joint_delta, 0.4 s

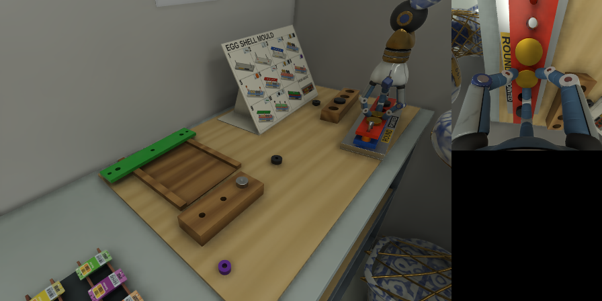R joints -29 17 -18 136 11 28 20, 367 65 84, 0 0 -100, 95 -32 0, 33, tips 0 -25 146, 22 12 146, -21 12 146. Torso joints 550. Base. Camera 204 861 425, 60 -58 -55, -72 -69 -5

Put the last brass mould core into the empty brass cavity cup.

R500500500500500499500511t500496500i504502500m496502500
